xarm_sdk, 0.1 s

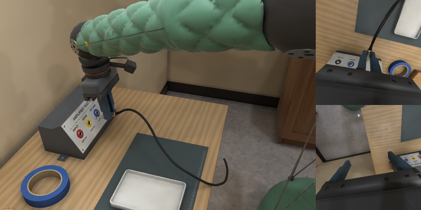R 671 102 274, 0 0 -100, 0 100 0, 110. L 778 400 116, -13 0 -99, 0 100 0, 12. Camera 455 978 601, 25 -78 -58, -95 -30 -1
right.set_servo_cartesian([670.7, 102.3, 273.8, -179.9, -0.1, -179.9])
right.set_gripper_position(850)
left.set_servo_cartesian([778.2, 399.6, 115.8, -179.7, -7.5, 179.8])
left.set_gripper_position(90)

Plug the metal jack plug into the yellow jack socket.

right.set_servo_cartesian([671.1, 102.1, 273.6, -179.9, 0.0, -179.9])
left.set_servo_cartesian([781.6, 398.0, 111.7, -179.7, -9.2, 179.8])
left.set_gripper_position(0)
